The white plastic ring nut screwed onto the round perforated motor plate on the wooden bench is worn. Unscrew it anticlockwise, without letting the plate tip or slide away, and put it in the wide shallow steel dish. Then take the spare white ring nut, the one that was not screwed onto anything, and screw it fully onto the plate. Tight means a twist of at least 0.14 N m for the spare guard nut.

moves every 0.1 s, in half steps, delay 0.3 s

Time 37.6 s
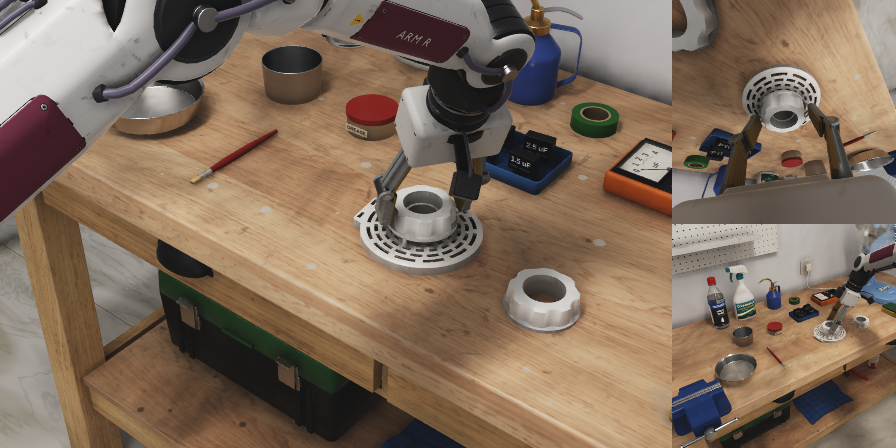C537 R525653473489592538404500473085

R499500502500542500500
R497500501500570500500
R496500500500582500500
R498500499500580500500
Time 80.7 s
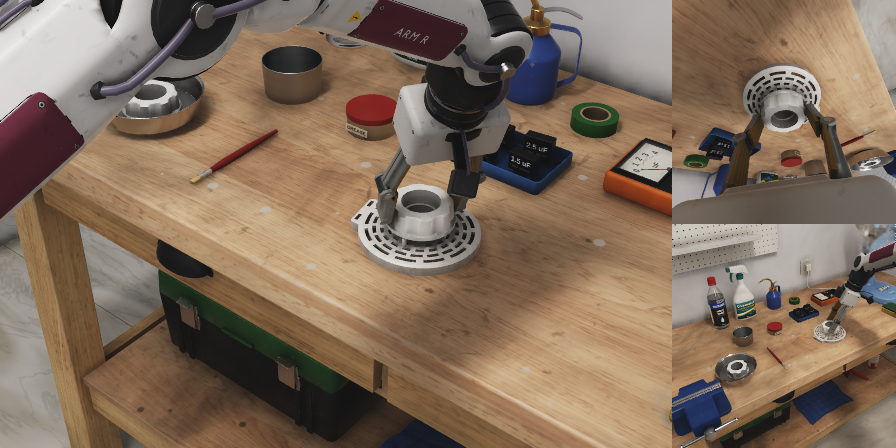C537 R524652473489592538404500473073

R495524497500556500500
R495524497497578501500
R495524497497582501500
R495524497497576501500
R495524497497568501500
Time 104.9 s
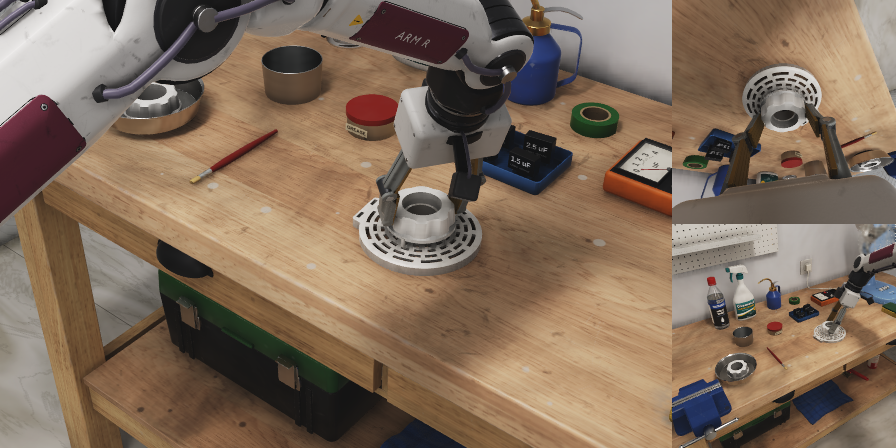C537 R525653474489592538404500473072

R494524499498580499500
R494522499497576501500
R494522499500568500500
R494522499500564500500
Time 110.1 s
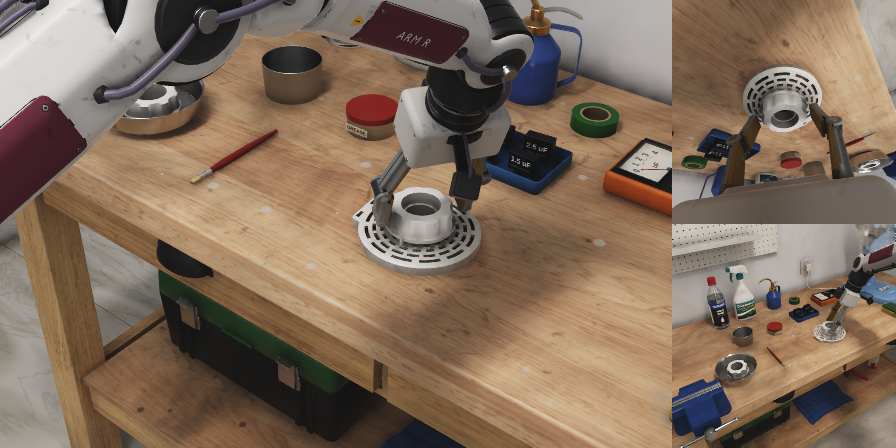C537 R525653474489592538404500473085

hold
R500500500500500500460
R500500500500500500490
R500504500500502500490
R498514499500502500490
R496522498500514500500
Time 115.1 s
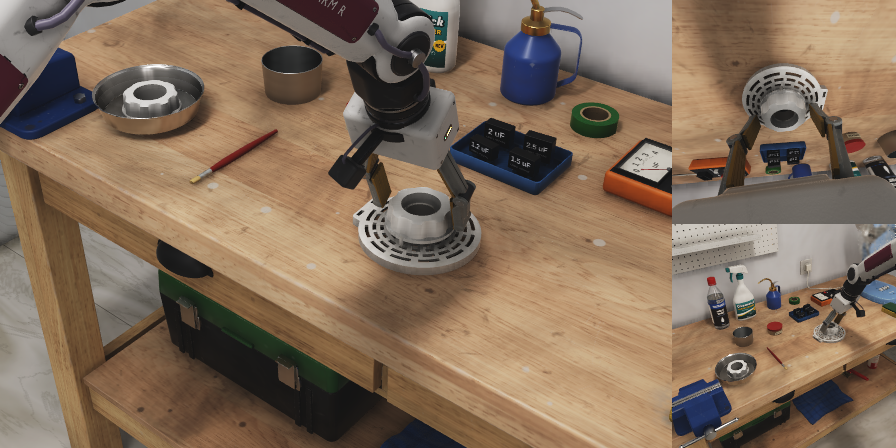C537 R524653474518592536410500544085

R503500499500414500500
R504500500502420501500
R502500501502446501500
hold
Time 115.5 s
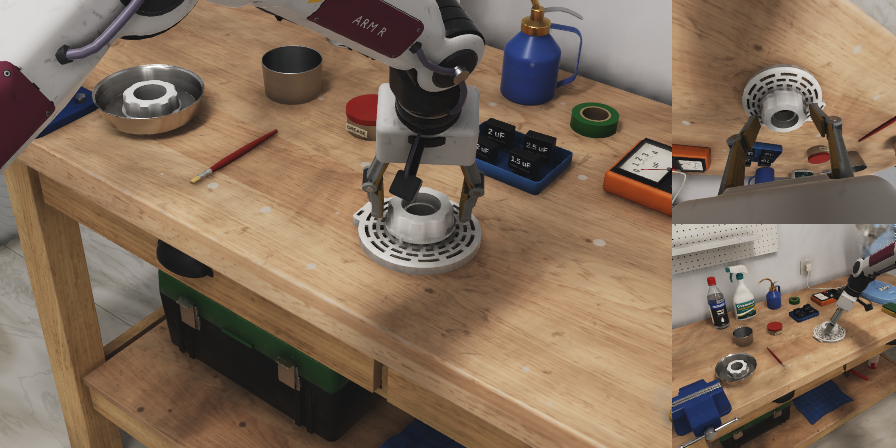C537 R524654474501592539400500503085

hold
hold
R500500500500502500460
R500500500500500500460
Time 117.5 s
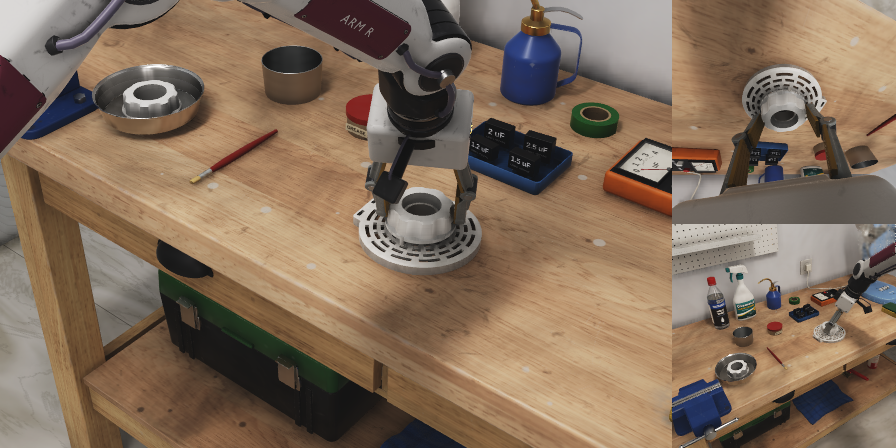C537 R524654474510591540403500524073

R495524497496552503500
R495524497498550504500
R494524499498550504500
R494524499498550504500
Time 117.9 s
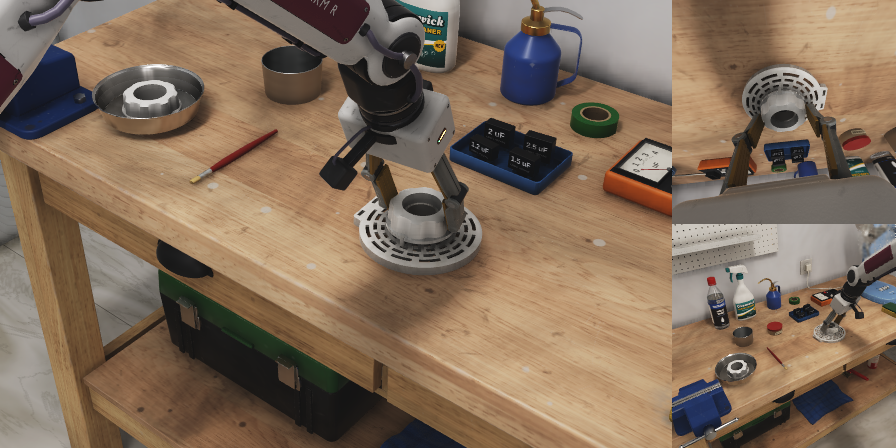C537 R524654474523591534417500556073

R494524499498554504500
R494524499498558504500
R494524499498564504500
R496524500500570504500
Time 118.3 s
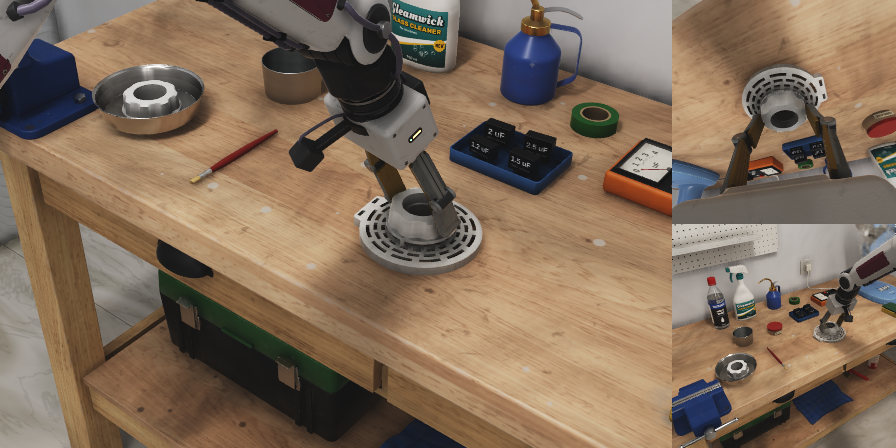C537 R523654474534591524442500581073

R496524500500578504500
R496524500500586504500
R497516501500572504500
R499506502501544503512
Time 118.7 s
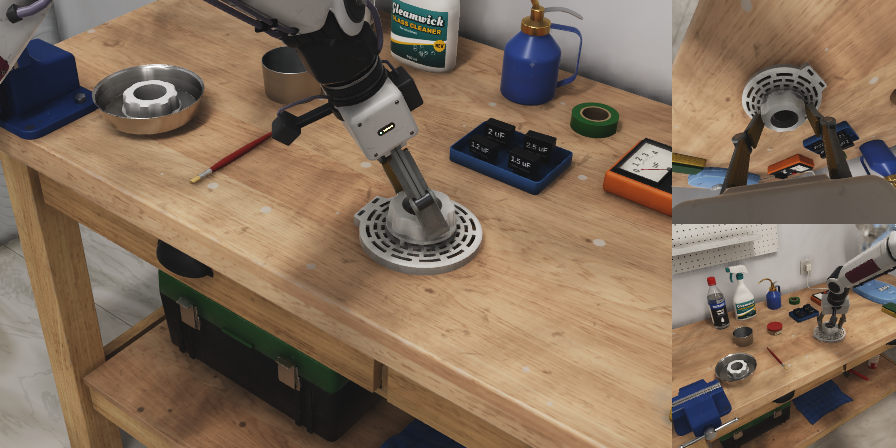C537 R523654475540591509478500598073

R500502500501518503500
R500500500
hold
hold
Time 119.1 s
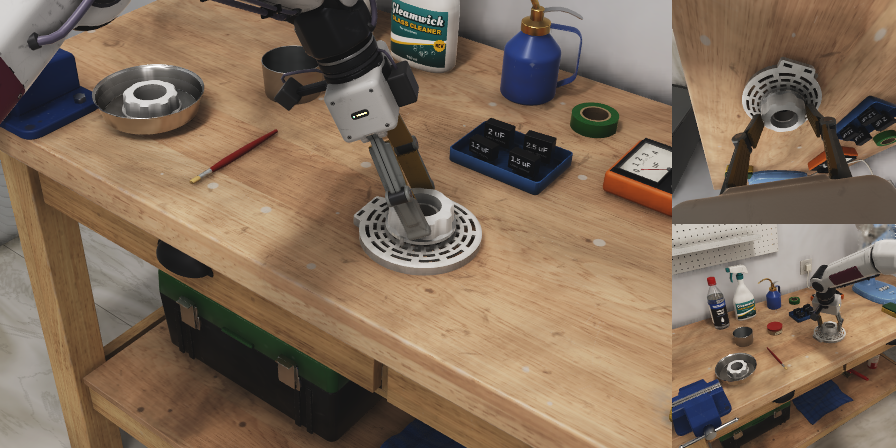C537 R523654475540591493516500599073

R500500500
R500500500500498500500
R500500500500476500500
R501500498500444500500
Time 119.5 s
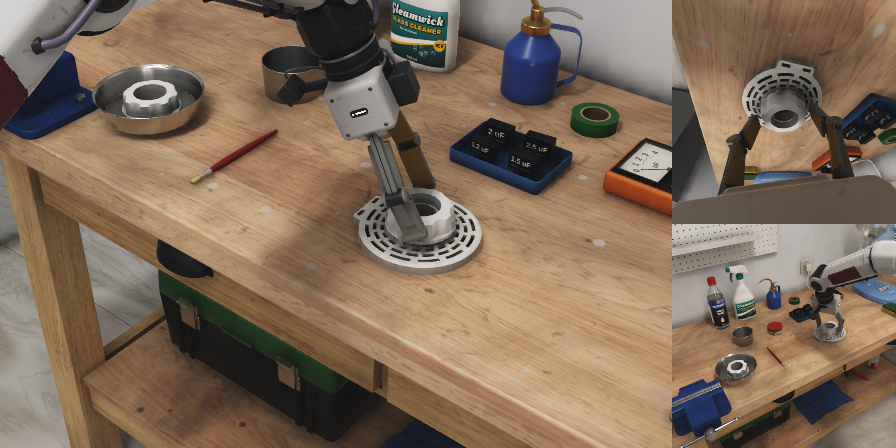C537 R523654475539592493517500598085

R500500496500422500500
R500500496500416500500
R499498497500422500500
R502498496500432500500
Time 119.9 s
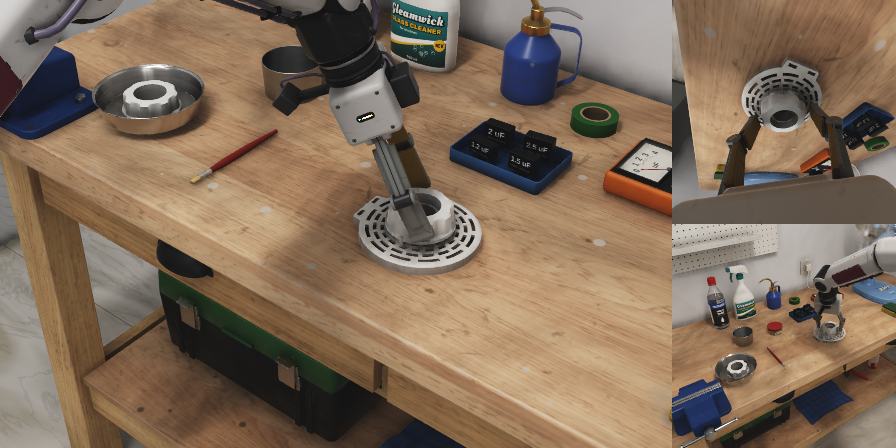C537 R523654475540592501497500600085

R501498498500438500500
R504500497500442500500
R503500499499446502500
R501502498499448502500
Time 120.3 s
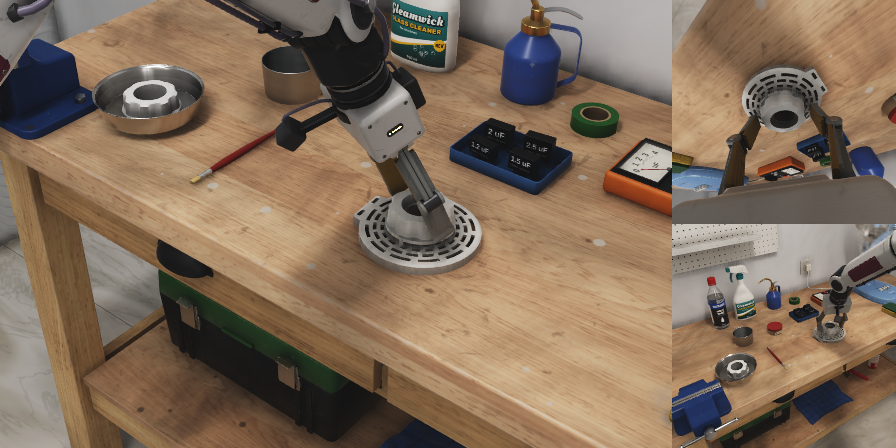C537 R523654474535592520449501586085

R500500500500448500500
R501500498500446500500
R503500499500446500500
R503500499500444500500
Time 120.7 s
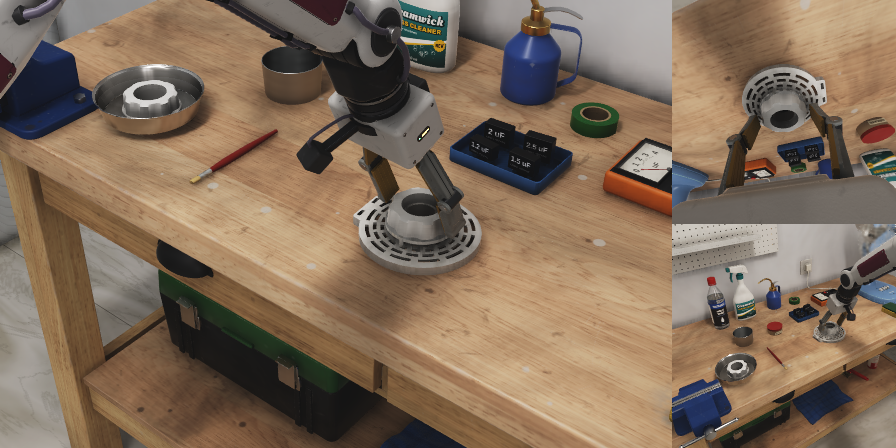C537 R523654474526592530424500565085

R503500499500440500500
R503500499500434500500
R503500499500428500500
R503500499502420501500
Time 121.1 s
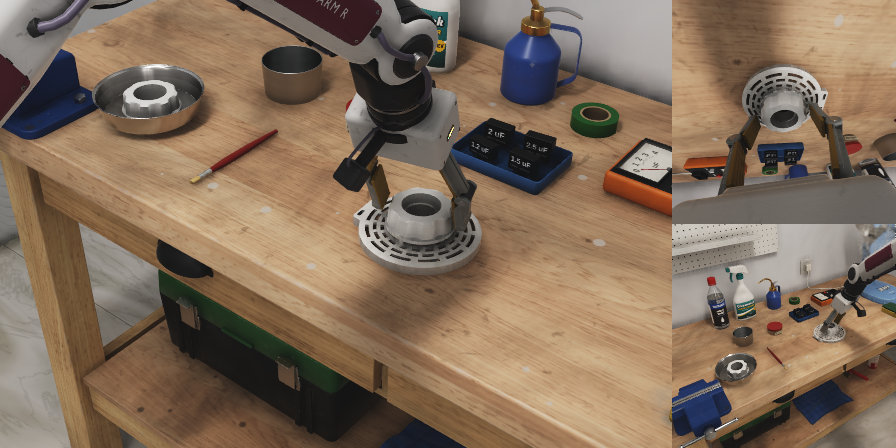C537 R524654474515592537407501536085

R502500501502414501500
R504500500502432501500
R502500501500462500500
hold
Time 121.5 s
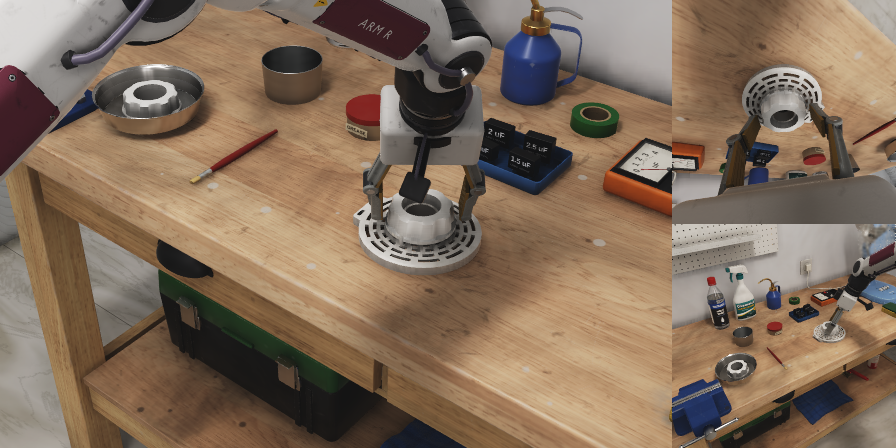C537 R524654474499592540400500496085

hold
hold
R500500500500500500460
R500500500500500500460
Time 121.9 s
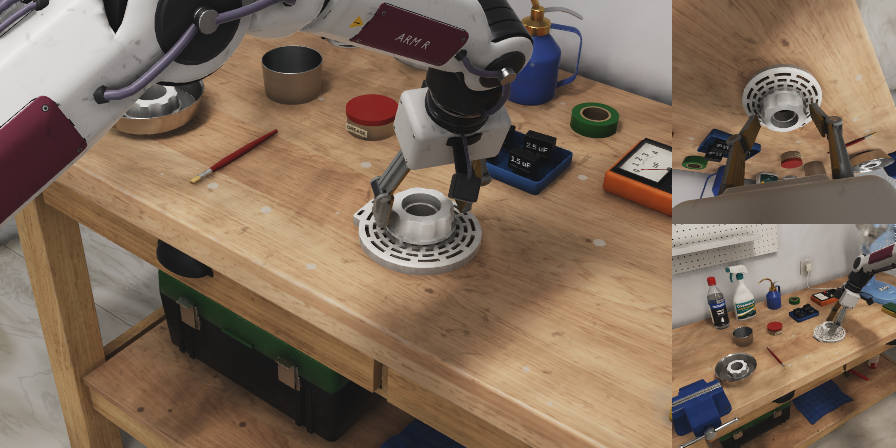C537 R525654474489592538404500473085

R500500500500500500460
R500500500500500500460
R500500500500500500490
R500500500500500500490
R498504499500500500490
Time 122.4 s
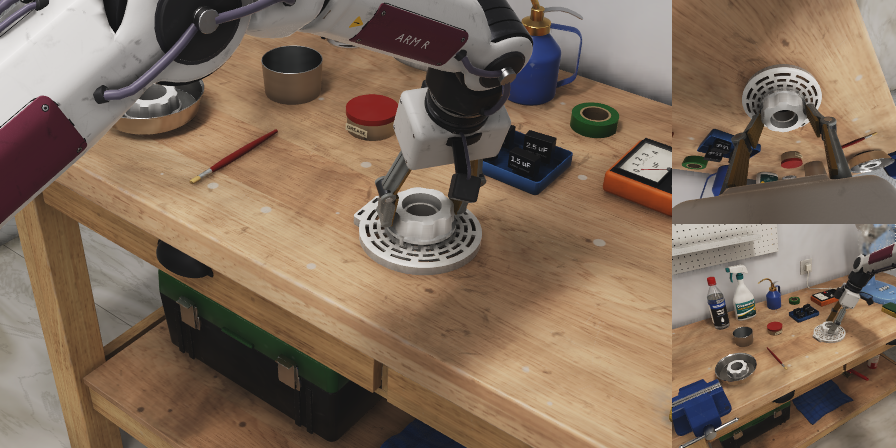C537 R525654474489592538404500473074

R496516498500502500500
R495522497500514500500
R495524497500544500500
R493524496497570501500
R493524496497582501500
R492524498497578501500
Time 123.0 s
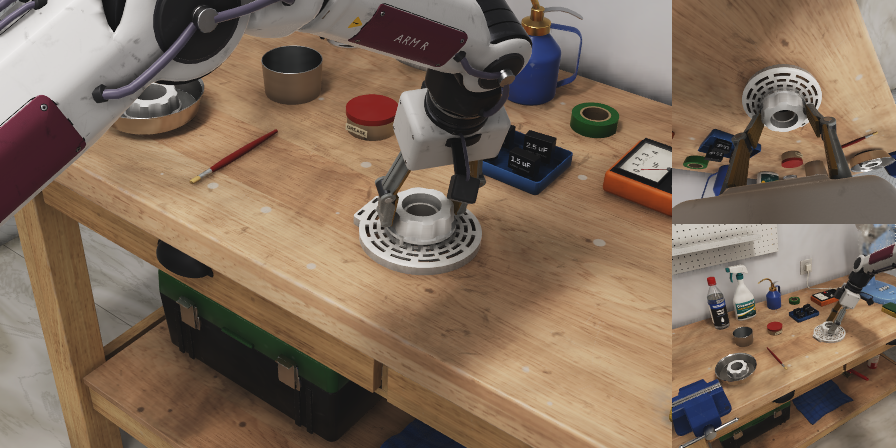C537 R525654474490591539403500475073

R492524498497570501500
R494524499496562503500
R495524497496556503500
R495524497496554503500
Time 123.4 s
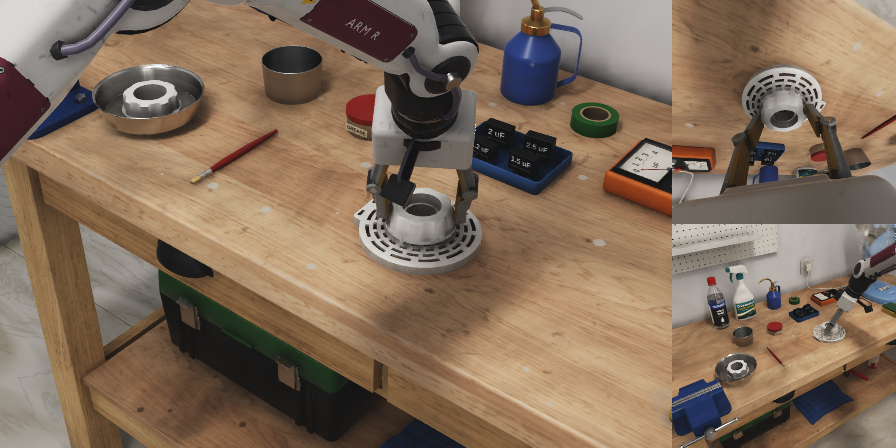C537 R524654474510591540403500524073

R495524497496552503500
R494524499498550504500
R494524499498550504500
R494524499498550504500
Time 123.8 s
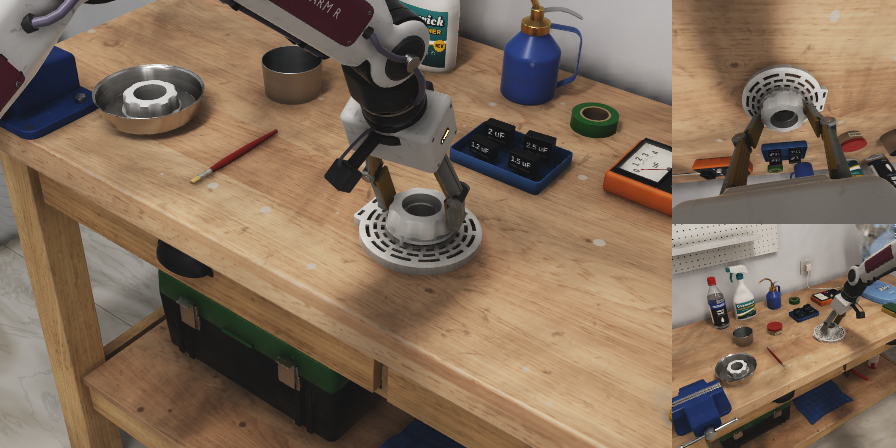C537 R524654474524591534417500556073

R494524499498552504500
R494524499498556504500
R494524499498560504500
R494524499498566504500
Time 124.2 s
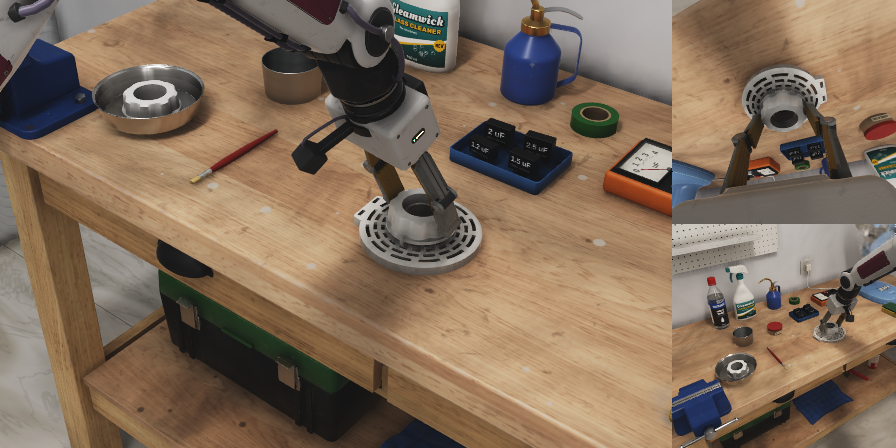C537 R523654474533591525439500579073

R496524500500574504500
R496524500500584504500
R496520500500582504500
R497510501501558503500
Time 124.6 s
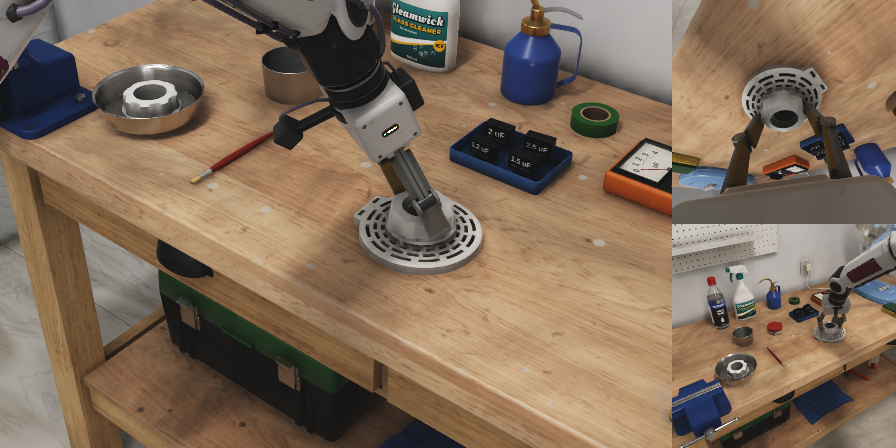C537 R523654475540591511472500596073

R499502502501530503511
hold
hold
hold
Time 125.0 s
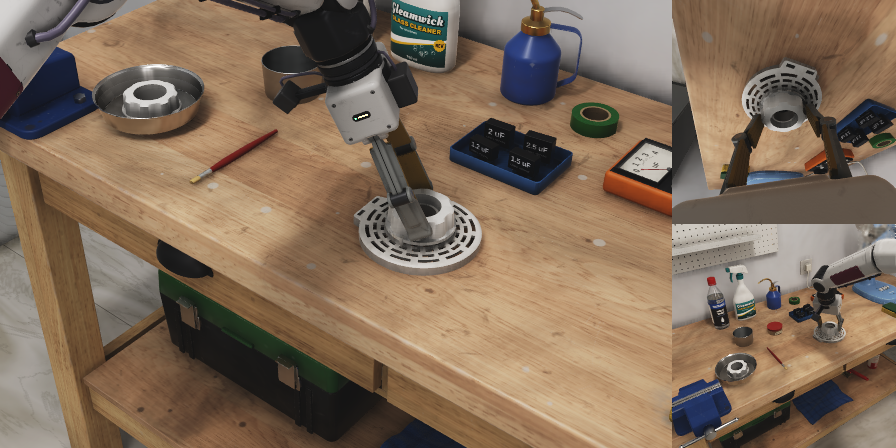C537 R523654475541591495513500599073

hold
hold
R500498500500490500500
R501498498500460500500
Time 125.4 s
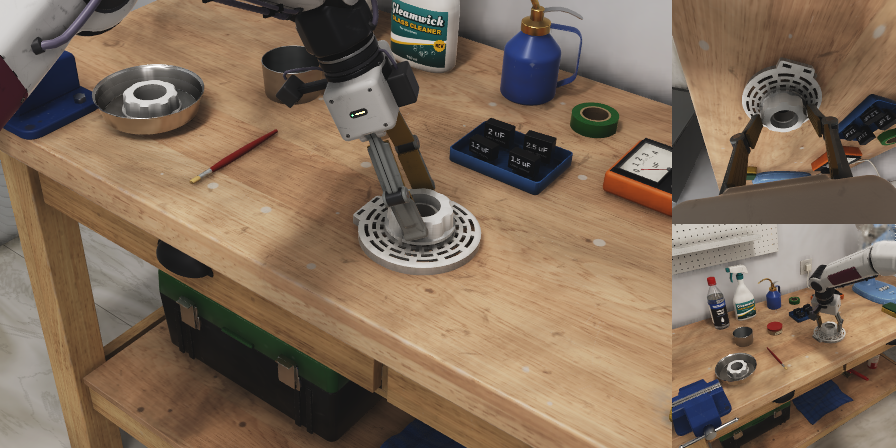C537 R523654475539592493517500599085

R502498496500430500500
R500498496500416500500
R499500497500420500500
R501500498500428500500
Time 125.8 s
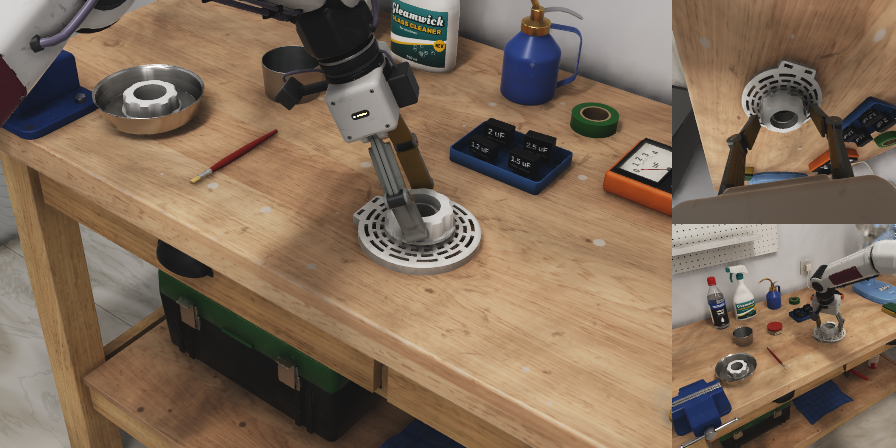C537 R523654475540592496510500600085

R504500497502436501500
R502500496502442501500
R502498496500448500500
R501500498500450500500
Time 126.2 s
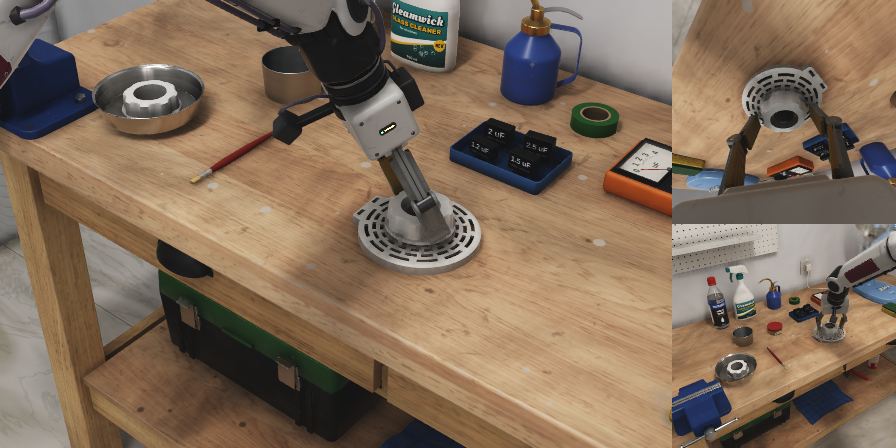C537 R523654474536592517457501590085

R502500501500452500500
R503500499500452500500
R500500500500456500500
R501500498500470500500
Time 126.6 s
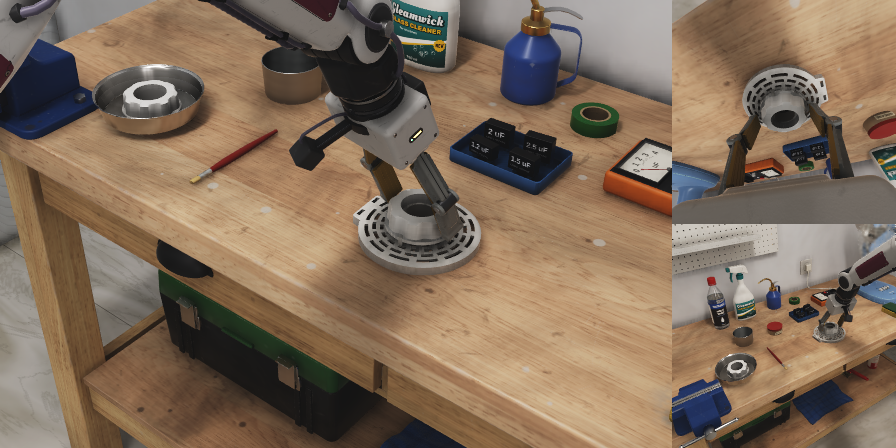C537 R523654474530592527433500574085

R500500500
hold
hold
R500500500500500500460
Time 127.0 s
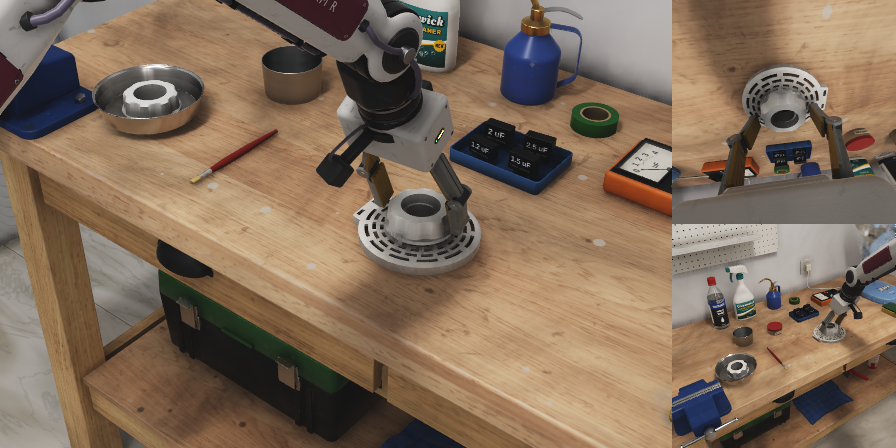C537 R524654474522592534415500553085

R500500500500500500460
R500500500500500500460
R500500500500500500460
R500500500500500500490
R500500500500500500490
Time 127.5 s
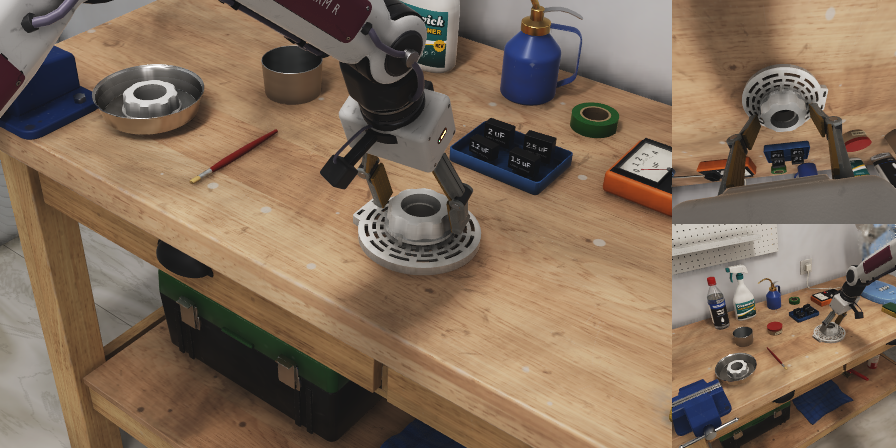C537 R524654474521592534415500553075

R500504500500502500490
R497518496
R496528495499508502500
R496530495499518502500
R495530497496528503500
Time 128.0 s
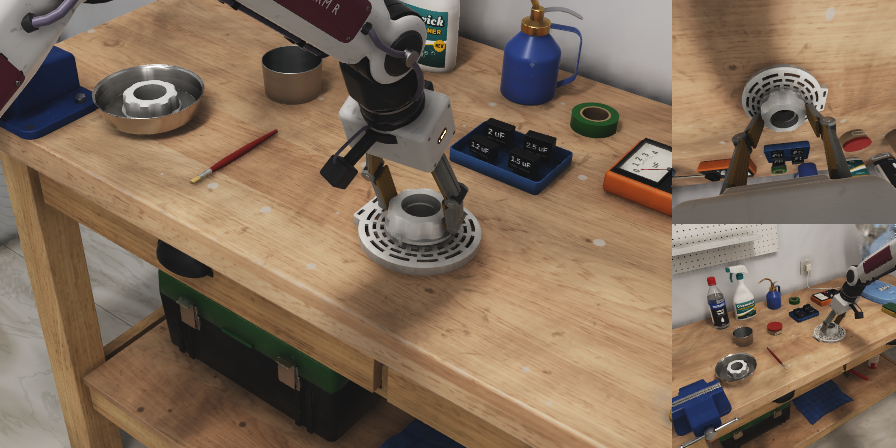C537 R524654474522592534415500553073

R495530497496532503500
R495530497498532504500
R496528495498534504500
R496528495498534504500
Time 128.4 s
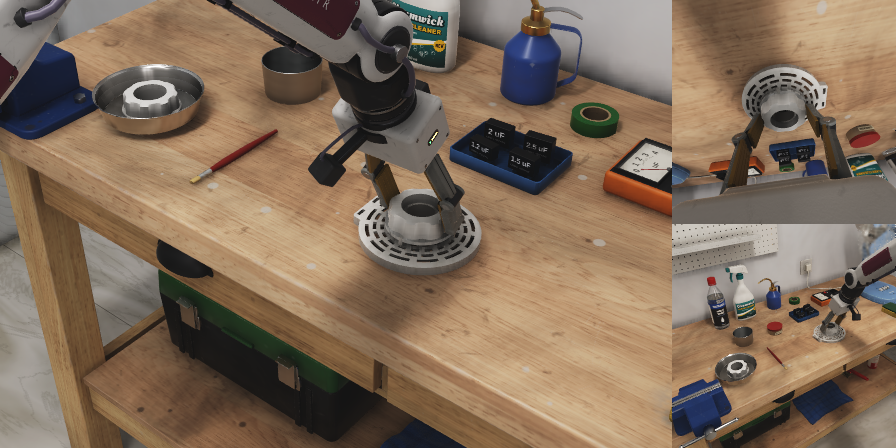C537 R523654474527591531424501565073

R495528497497536505500
R495528497497534505500
R495528497497532505500
R496528495498528504500
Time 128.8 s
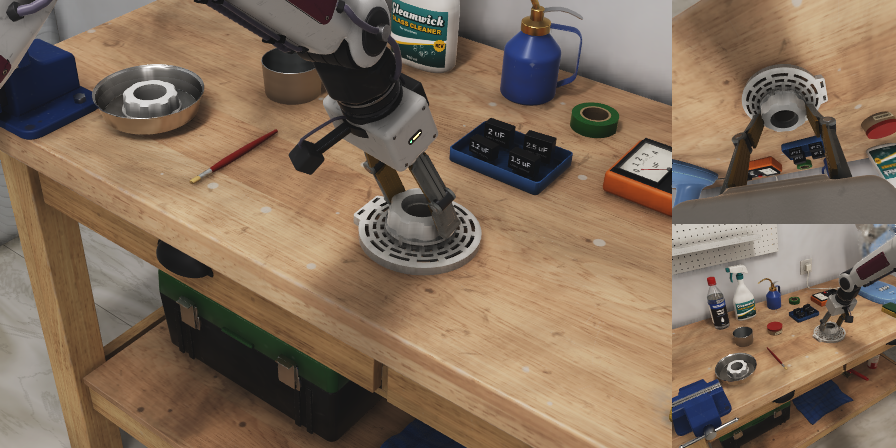C537 R523654474533591526436500577073

R496528495498526504500
R496528495498526504500
R496528495500526504500
R496528495500526504500
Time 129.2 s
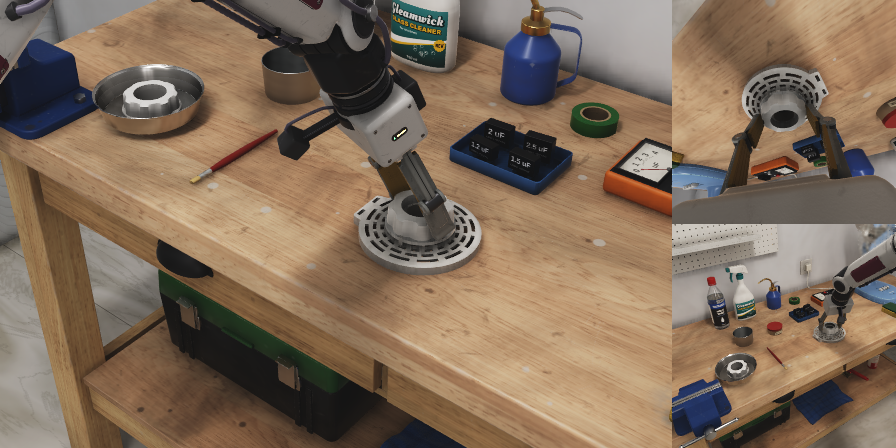C537 R523654474537591519454500589073

R496528495500526504500
R496528495500528504500
R495528497500528504500
R496528495500528504500
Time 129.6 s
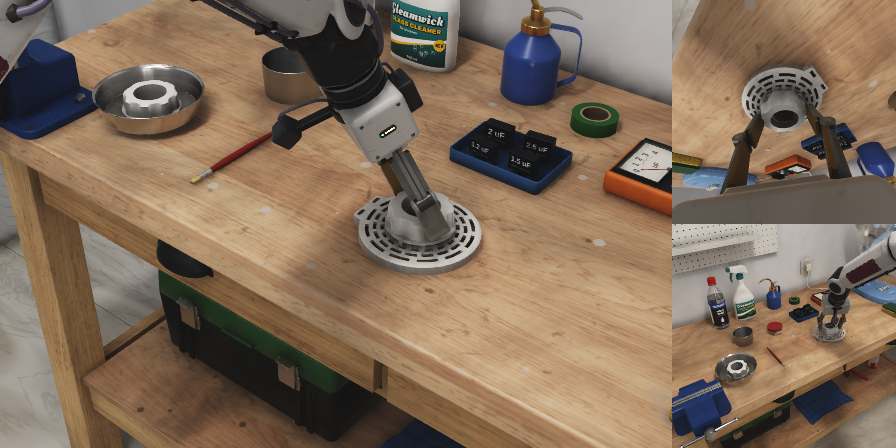C537 R523654474539591514466500594073

R496528495500526504500
R496528495500526504500
R496528495500520504500
R496528495500516504500
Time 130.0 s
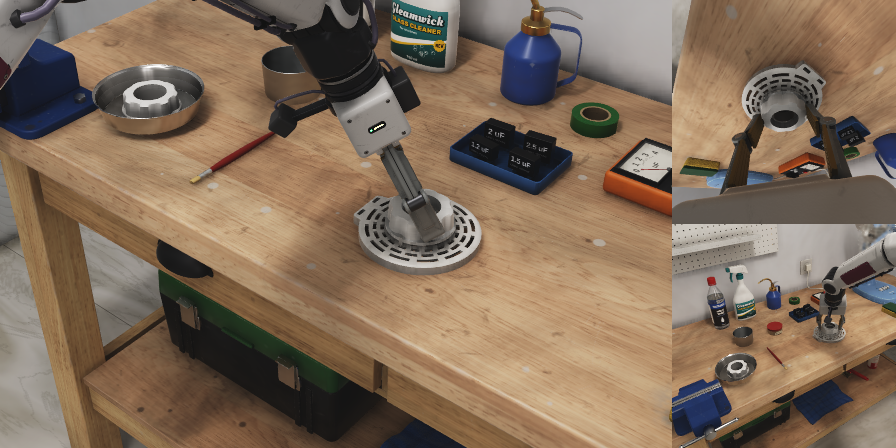C537 R523654475541591507483500598073

R496528495500512504500
R496528495500510504500
R496528495500510504500
R500500500500500500500
